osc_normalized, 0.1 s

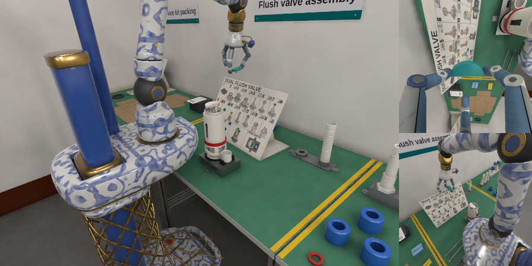R 476 30 367, 6 17 -98, -86 50 3, 69, tips 0 -36 146, 38 22 148, -41 23 147. Base. Camera -270 -747 593, 51 73 -45, 80 -60 -8

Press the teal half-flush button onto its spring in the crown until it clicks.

[-0.143, 0.002, 0.007, 0.001, -0.002, 0.025, 0.24, 0.000, 0.000, 0.000, 0.000, 0.000, 0.000, 0.000, 0.000, 0.000, 0.000, 0.000, 0.000]
